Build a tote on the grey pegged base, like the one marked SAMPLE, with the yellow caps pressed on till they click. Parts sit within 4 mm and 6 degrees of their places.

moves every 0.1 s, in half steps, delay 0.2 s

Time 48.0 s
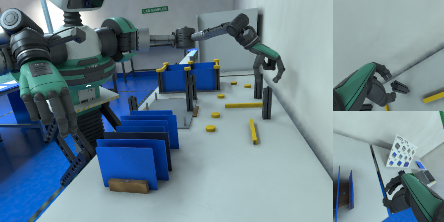C521 R445546356500600500554500416015t515533624i524562625m506562625r490540565l479539559e346511379 L589557456500600500401500516041t515481624i524425625m506425625r490460566l479461560e524521534

L500498500
hold
hold
hold
L502506501t500498500i500501500m500501500
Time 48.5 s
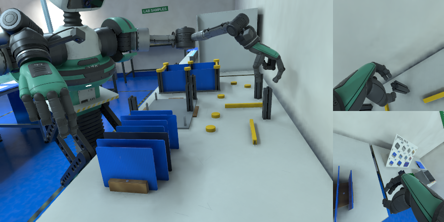C521 R445546355500600500554500416018t515530624i524563626m506564625r490540566l478539560e346511379 L589557456500600500401500516041t515481624i524425625m506425625r490460566l479461560e524521534

L504516498498500499500t501492499i499503500m500504499r500500499l500500499
L505530496t500498500i500501500m500501500r499500500
L505540496498500499500t501493499i499504499m500504499r500500499e499508502
L503548499t500502500i500501500m501500500r500500501e498510503
L502548501l501500500e497512505
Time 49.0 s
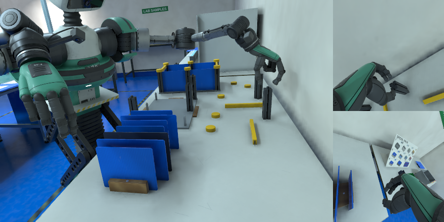C521 R445546355500600500553500416018t515530624i524563626m506564625r490540566l478539560e346511379 L590561455500600500401500516035t515477624i524427625m506427625r490460566l478461559e524523534

L499542502t499504501
L497532501t500502501
L498516499
hold
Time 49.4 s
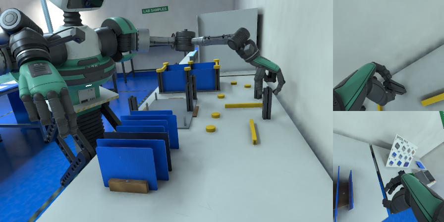C521 R445546355500600500553500415018t515530624i524563626m506564625r490540566l478539560e346511379 L590571455501600499401501516036t515479624i524428625m507428625r490460566l479461559e524525534

hold
hold
Lt500494500i500504500m499504500
hold
Li500504500m500504500
